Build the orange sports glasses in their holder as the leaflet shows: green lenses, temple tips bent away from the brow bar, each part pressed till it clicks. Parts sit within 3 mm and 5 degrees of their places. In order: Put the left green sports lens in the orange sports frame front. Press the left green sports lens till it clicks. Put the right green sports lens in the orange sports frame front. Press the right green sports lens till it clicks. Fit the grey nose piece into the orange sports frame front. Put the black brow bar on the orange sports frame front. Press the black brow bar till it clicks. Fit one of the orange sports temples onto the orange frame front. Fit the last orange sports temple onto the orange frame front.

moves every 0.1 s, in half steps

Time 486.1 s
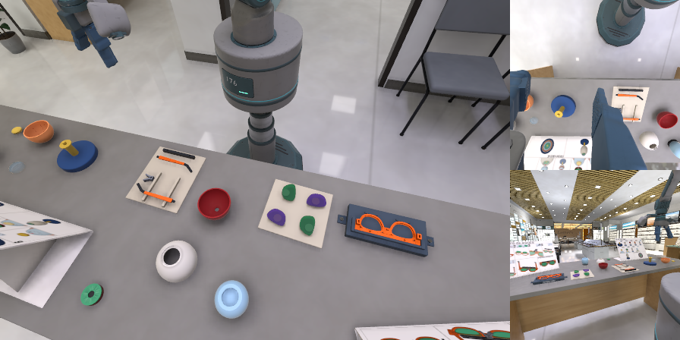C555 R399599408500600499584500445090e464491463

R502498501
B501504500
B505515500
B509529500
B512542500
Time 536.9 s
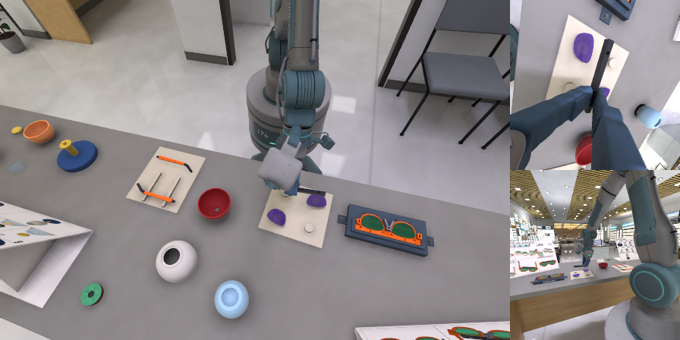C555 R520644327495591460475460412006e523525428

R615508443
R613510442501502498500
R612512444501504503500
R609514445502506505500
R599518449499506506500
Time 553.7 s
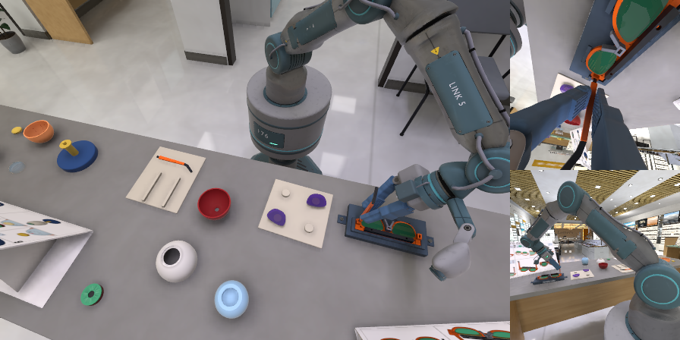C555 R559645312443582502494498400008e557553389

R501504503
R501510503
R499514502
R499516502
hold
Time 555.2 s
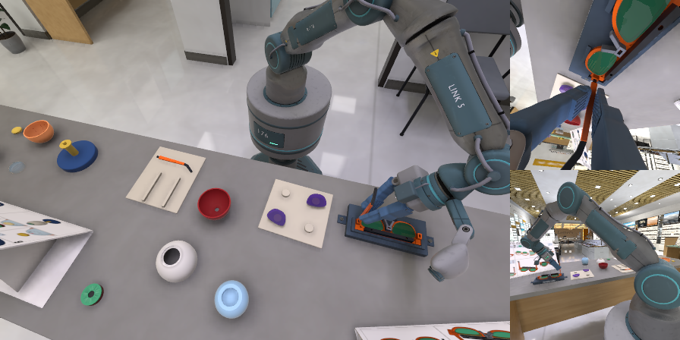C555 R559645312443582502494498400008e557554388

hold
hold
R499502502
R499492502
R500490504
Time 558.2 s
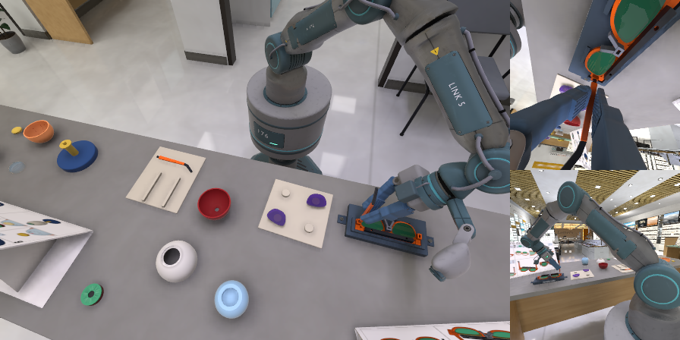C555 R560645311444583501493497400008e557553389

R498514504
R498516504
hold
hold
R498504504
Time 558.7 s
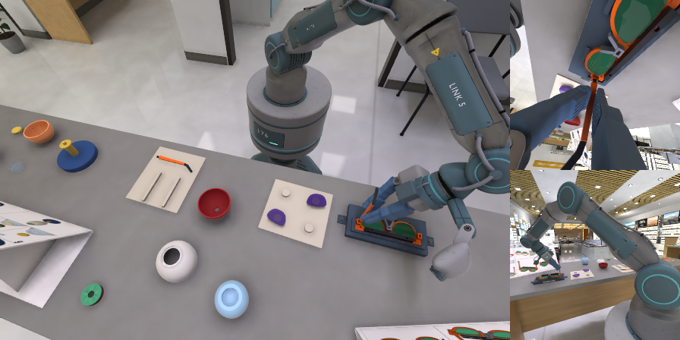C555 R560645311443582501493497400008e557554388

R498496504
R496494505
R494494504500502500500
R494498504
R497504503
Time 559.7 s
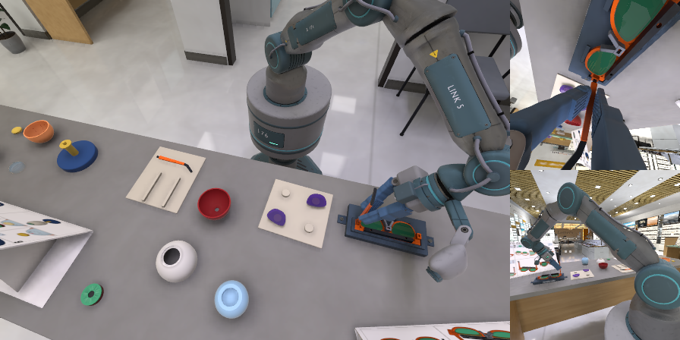C555 R559645312443582502492497400008e557554388

R499502502
R499492502
R501490503500498500500
R501492503
R501498503499498502500
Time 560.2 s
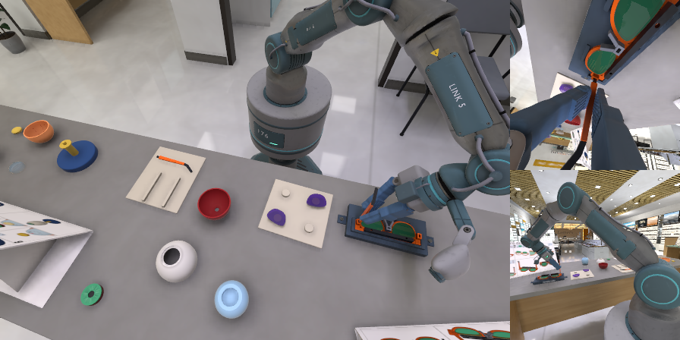C555 R559645311443582502493498400008e557554388

R501502503
R501508503
R499514502
hold
R499512502
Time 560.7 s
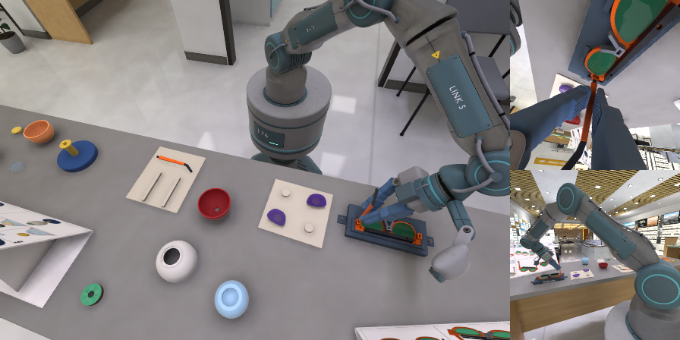C555 R559645311442581502493497400008e557555388

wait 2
R499502502
R499492502
R501490503499500497500
R502492505
R501498507501500498500
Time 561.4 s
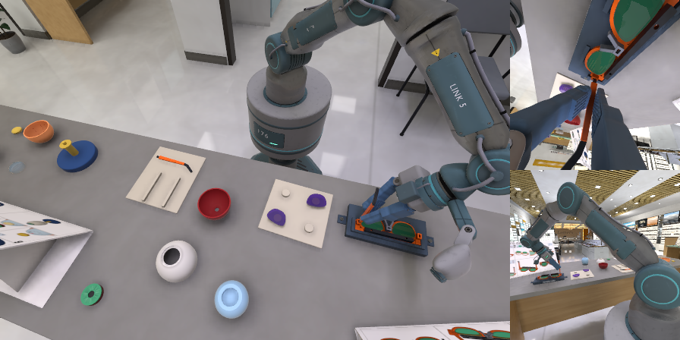C555 R559645311443582502493497400008e557554388

R500502504
R499508502
R499514502
hold
R499516502
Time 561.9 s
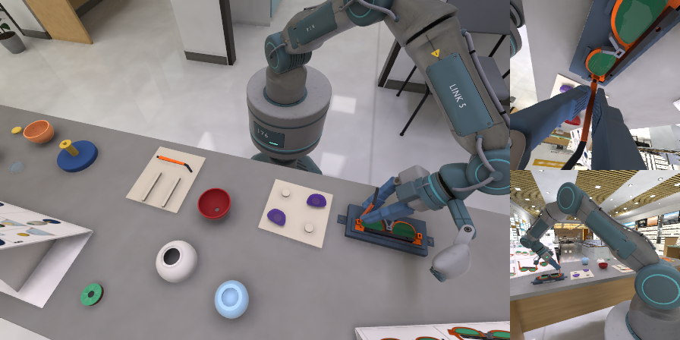C555 R560645312443582502493498400008e557554388

hold
hold
R498504504
R498496504
R496494505
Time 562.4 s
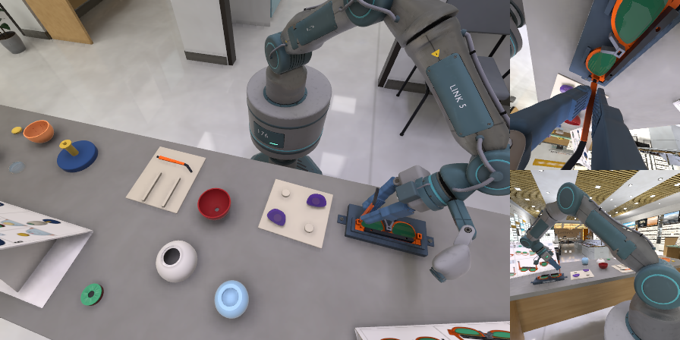C555 R560645312443582502494498400008e557554388

R495494506498502499500
R496496505
R498502504
R499510502
R501514503
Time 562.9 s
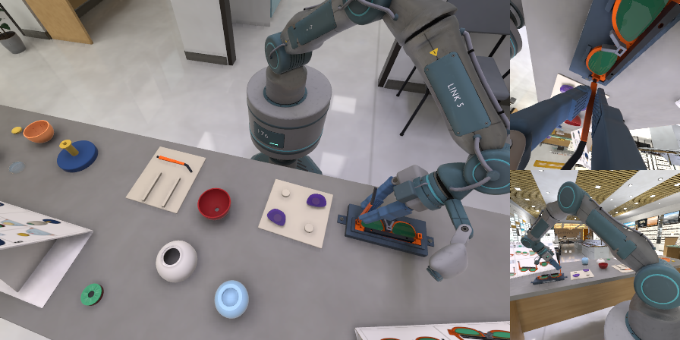C555 R559645312443582502493498400008e556554388

hold
R501514503
hold
hold
R498504504
R498494504499502497500
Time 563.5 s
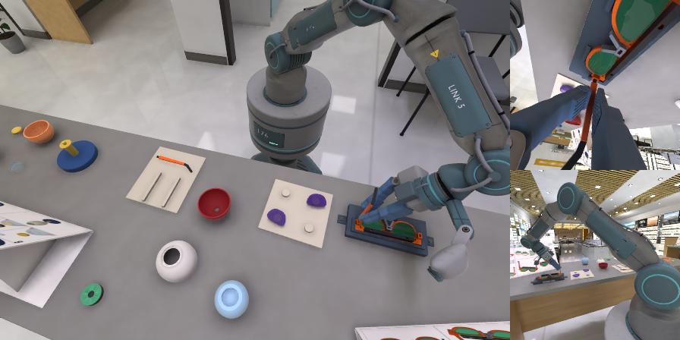C555 R559645312442582502493498400008e557554388

R499490502498512499500
R499490502500522500500
R499494502500516500500
R499496502500506500500
hold
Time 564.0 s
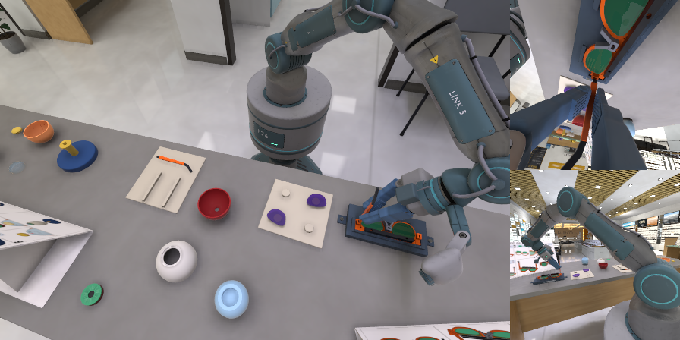C555 R559644311444582509482498402008e556556386

hold
R498500504
R500502504501500503500
R501502503
R501504503
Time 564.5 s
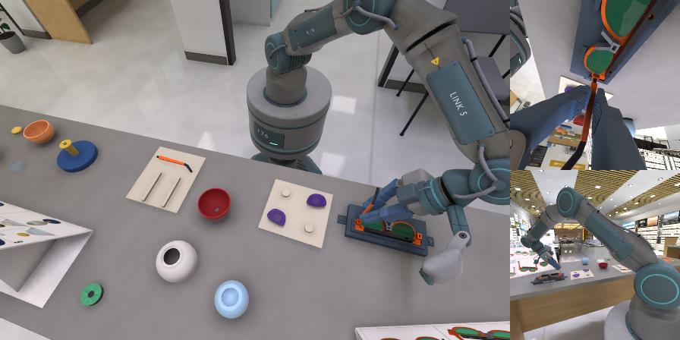C555 R559645312443582509482498402008e557557385

R498506504
R498508504
R499508502
R499506502
hold
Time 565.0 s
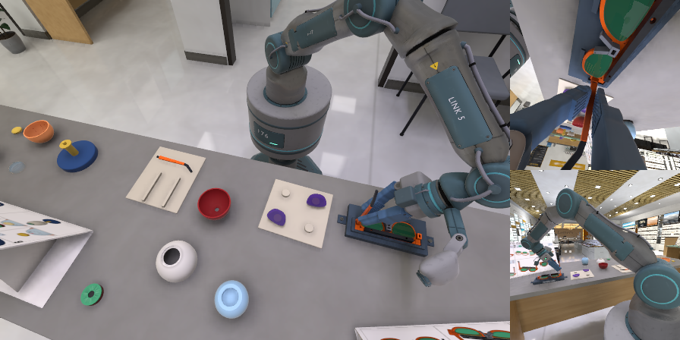C555 R559647311443581509482498402008e557558385

hold
R501500503500488500500
R501500503500476500500
R500500504498476499500
R500500504499482497500
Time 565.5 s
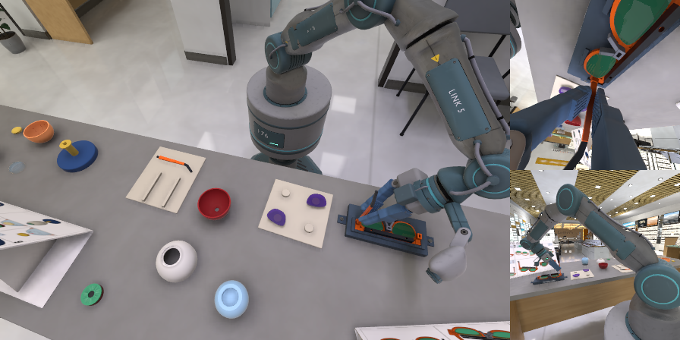C555 R559647311442581501494497400008e557555388

hold
R498500504500498500500
R498500504500510500500
R498502504500520500500
R499508502500516500500
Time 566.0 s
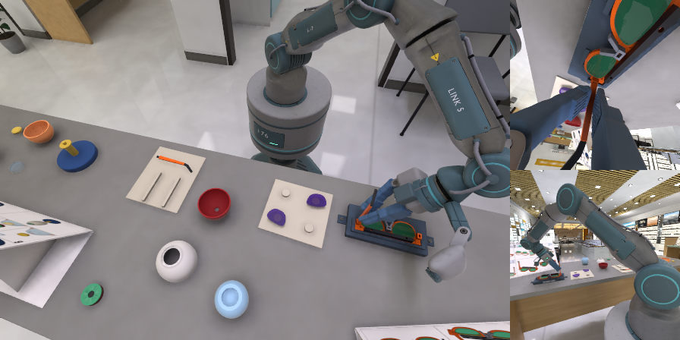C555 R559647312442582504490497401008e557555387

R497514501
R498520504
R498522504
R498524504
hold
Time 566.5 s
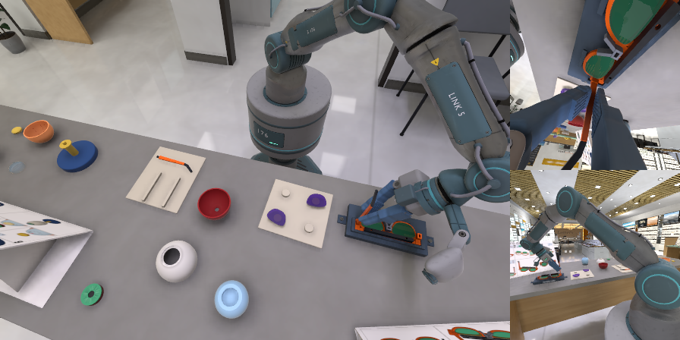C555 R559647312442581505487497401008e558557386

R497516503501500498500
R497510503
R497504503
R498500504
hold
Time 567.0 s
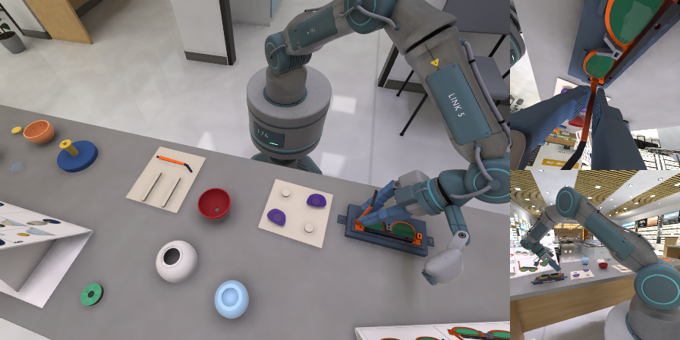C555 R559647311442581506487498401008e557557386

R498500504
hold
hold
R498500504500500500512
hold
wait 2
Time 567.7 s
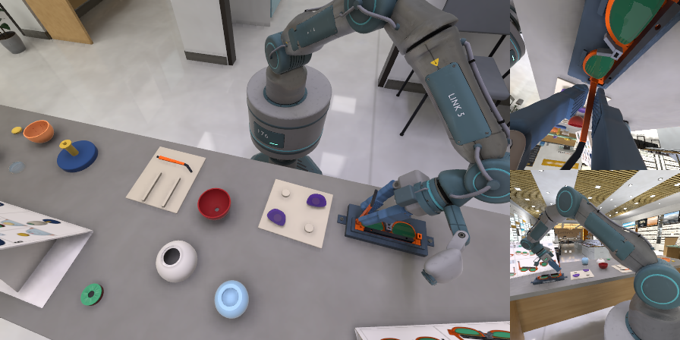C555 R559648312442582506487498401020e557556386

hold
hold
R499496502
R499496497
hold
hold
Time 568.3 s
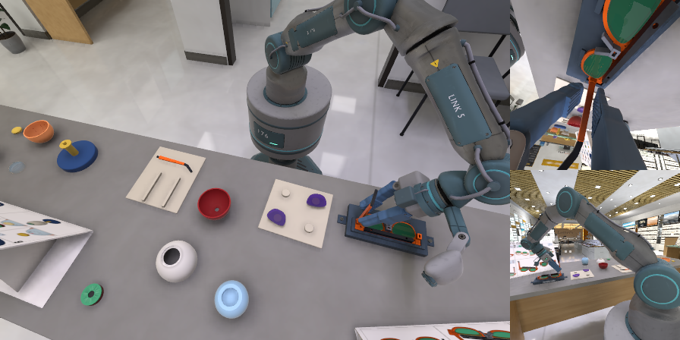C555 R559648311442582506487498401020e557557386

R499496502
hold
hold
R519470502500496500500
R539444502500492500500
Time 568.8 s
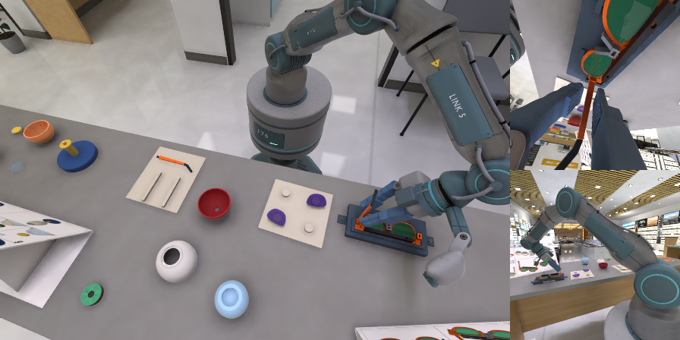C555 R559647311442581506488498401020e558557386

R547442513497490497500
R545454527498484490479
R541456545498472477500
R534454560497460463500
R512456565493456457500
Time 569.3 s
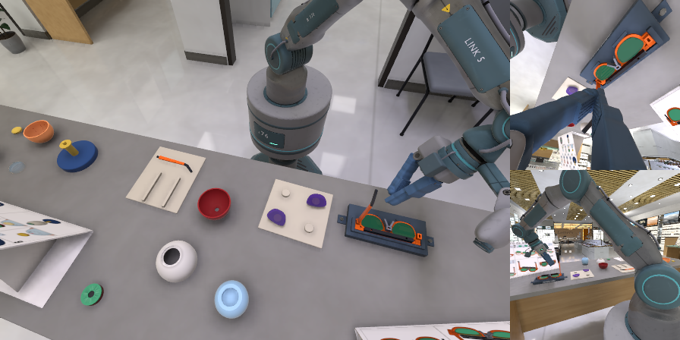C555 R572632319456590492510496401000e555542402

R491466562490458456500
R472474560486460458500
R459478560486462465500
R441484561484462473500
R428488561483464479500
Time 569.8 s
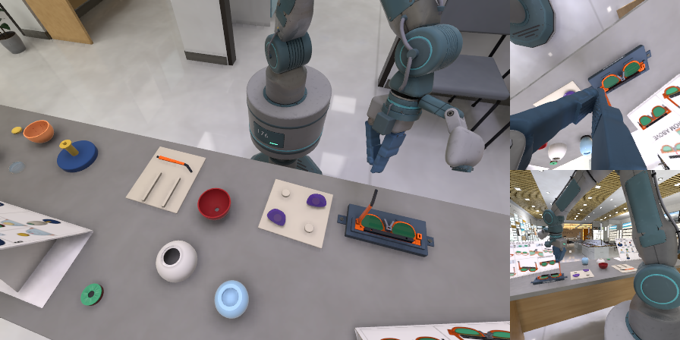C555 R565626333493596472540477411000e532524434

R411492563485468489500
R402496560489474499500
R410500551494480508500
R424504540499486511500
R441504528502492510500
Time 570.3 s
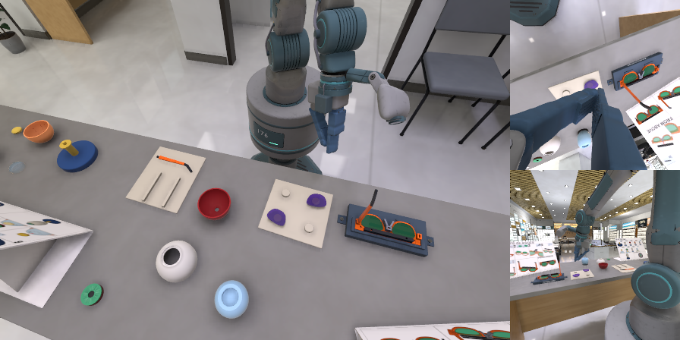C555 R542625348505592461560465428000e523521457

R458502520502494510500
R476500513
hold
hold
hold
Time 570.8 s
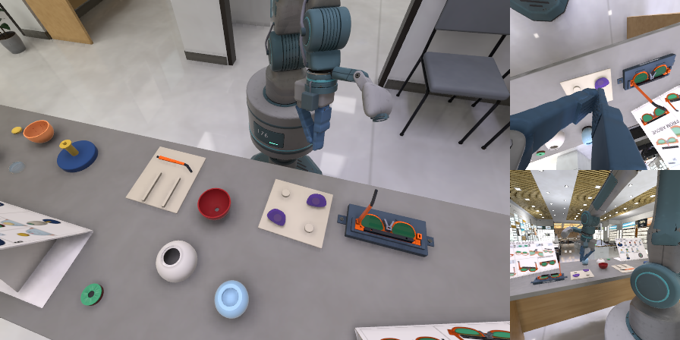C555 R534626351502592462564469430000e523521459

hold
R477500511500498504500
R451502521501496507500
R425506529504494511500
R409512535505494513500
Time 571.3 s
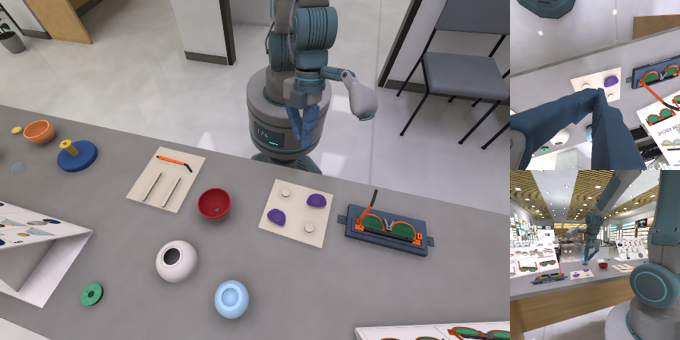C555 R524627354499593463568473431000e523522462

R397516536508494517500
R391518535512494517500
R390520533517496517500
R389522530520496514500
R389526526522494510500
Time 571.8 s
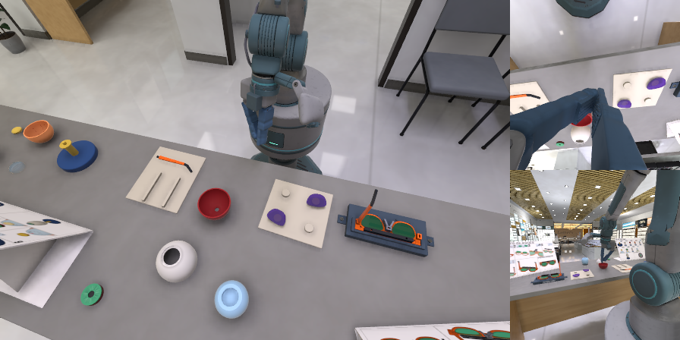C555 R498632362490595471573488433000e524521458

R390530524524494509500
R390532517524494505500
R388536508524490500500
R366556489526482492500
R349576469526476488500
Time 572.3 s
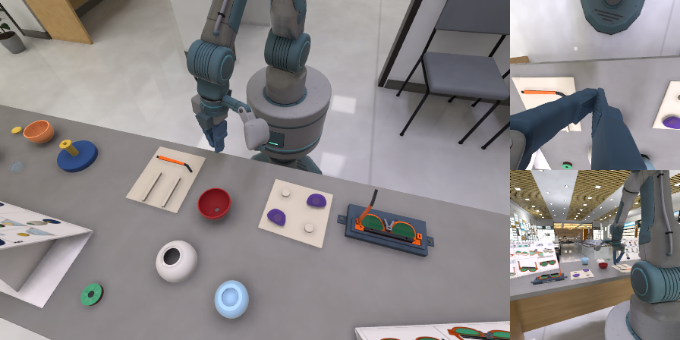C555 R464643364491599494581503441000e510524434

R381568467518482489500
R437542473
R480514486
hold
R501498498499500502500
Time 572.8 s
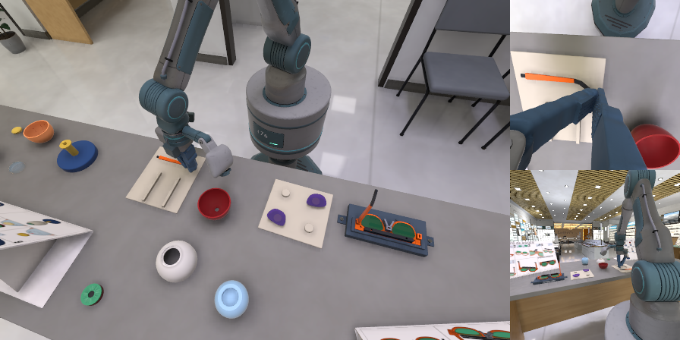C555 R446654358497600501586504448000e495533418

hold
R500500500
R501506498
R501512498
R503518499
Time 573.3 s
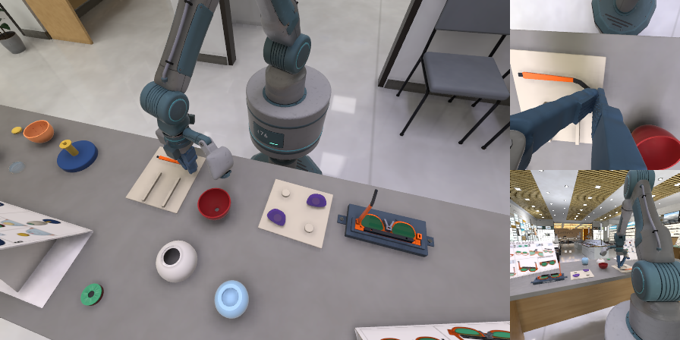C555 R446656358497600501586504448000e494533417

R502522501
R502518501
R502512501
R502506501
hold
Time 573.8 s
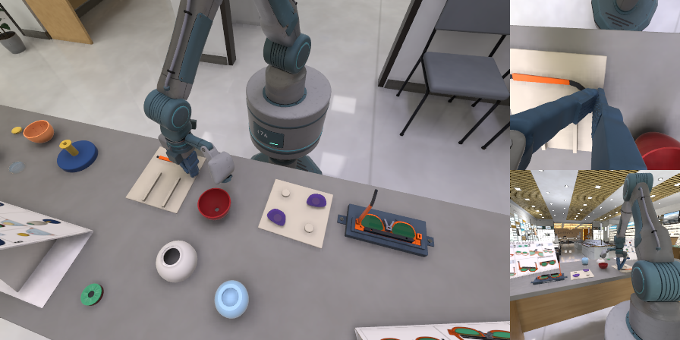C555 R446660357497600501586504448000e493535415

hold
R502498501
R501496503
R495496506
R489496510
R480496515
R471496520
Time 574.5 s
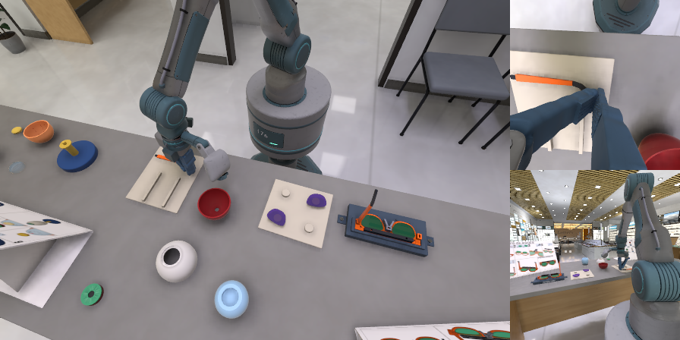C555 R444660359497600501586504448000e492535416

R468498521
R468498521
R470498521
R470498521
R474498519
